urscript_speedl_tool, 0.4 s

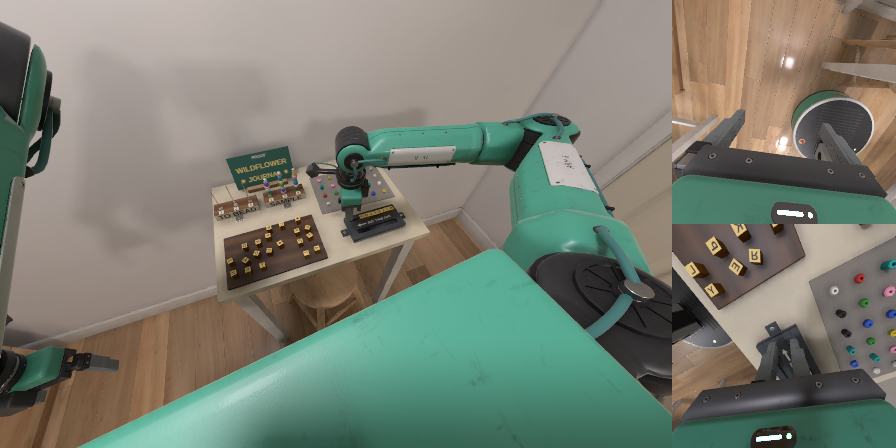R 35 489 404, 1 100 0, -4 0 100, 19. L -503 528 16, 0 100 0, 91 0 41, 110. Base. Head -24 53. Camera 561, 0 80 60, 100 0 0

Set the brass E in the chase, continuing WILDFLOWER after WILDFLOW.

speedl(in_tool([0.205, -0.109, 0.003, 0.00, 0.01, 1.66]), a=5) # right
rq_move(211) # right
speedl(in_tool([0.001, -0.002, 0.001, 0.00, 0.00, 0.00]), a=5) # left
rq_move(0) # left
set_base([0.000, 0.000, 0.000])
set_head([0.00, 0.00])
